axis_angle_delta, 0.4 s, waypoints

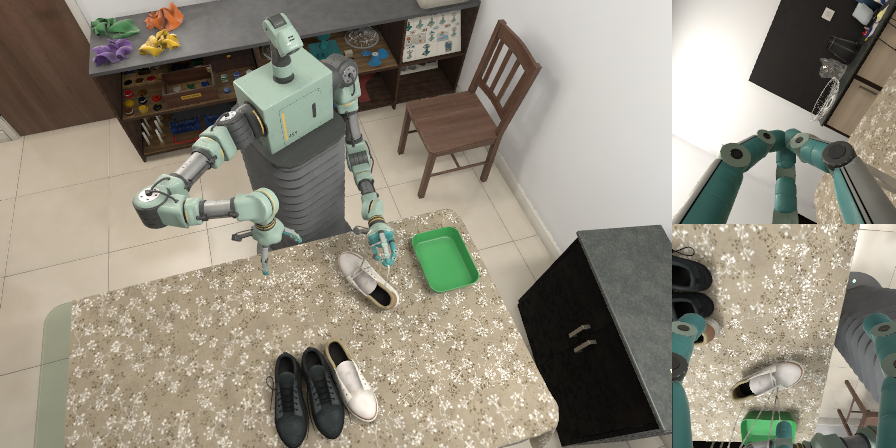R 377 -333 404, -1 1 -100, -63 77 1, 142, tips 0 -82 147, 71 41 146, -71 41 146. L 610 -58 318, 84 -50 20, -31 -76 -56, 0, tips 0 7 149, 4 -2 148, -6 -1 148. Base. Camera 994 -568 1564, -41 32 -85, 64 77 -1

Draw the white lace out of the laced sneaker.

right position: 0.0 0.1 -0.1; gripper: 14.1; index: 0.0 0.0 0.0; middle: 0.0 0.0 0.0
left position: -0.4 1.4 -3.8; rotation: 0.36 0.83 0.42 0.1; gripper: 4.1; thumb: 0.0 -3.0 -2.0; index: -3.2 1.8 -2.9; middle: 3.3 1.7 -3.0
base: 0.0 -0.1 0.0
